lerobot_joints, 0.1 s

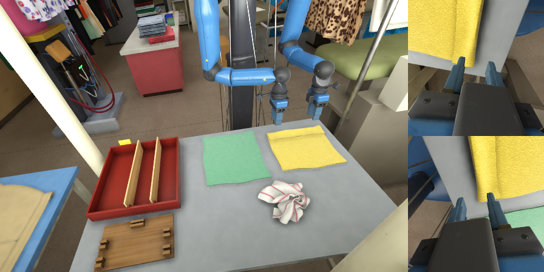R joints -51 -8 107 -4 -96 -30, 293 17 82, 8 -1 -100, 98 -18 8, 40. L joints -4 -21 117 1 -91 -96, 324 195 82, 9 -2 -100, -98 18 -9, 40. Torso joints 797. Base. Camera 978 -448 708, -74 11 -66, 24 96 -12
{"right_j1.pos": -50.6, "right_j2.pos": -8.3, "right_j3.pos": 106.6, "right_j4.pos": -4.1, "right_j5.pos": -95.6, "right_j6.pos": -29.5, "right_grip.pos": 43, "left_j1.pos": -4.3, "left_j2.pos": -21.0, "left_j3.pos": 117.0, "left_j4.pos": 0.7, "left_j5.pos": -90.9, "left_j6.pos": -95.8, "left_grip.pos": 42, "t1.pos": 796.6, "forward.pos": 0.0, "left.pos": 0.0, "turn_left.pos": 0.0}

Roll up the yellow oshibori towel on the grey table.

{"right_j1.pos": -50.5, "right_j2.pos": -8.3, "right_j3.pos": 106.5, "right_j4.pos": -4.0, "right_j5.pos": -95.6, "right_j6.pos": -29.6, "right_grip.pos": 43, "left_j1.pos": -4.4, "left_j2.pos": -21.0, "left_j3.pos": 117.0, "left_j4.pos": 0.6, "left_j5.pos": -90.9, "left_j6.pos": -95.6, "left_grip.pos": 42, "t1.pos": 796.6, "forward.pos": -0.2, "left.pos": 0.1, "turn_left.pos": 0.0}
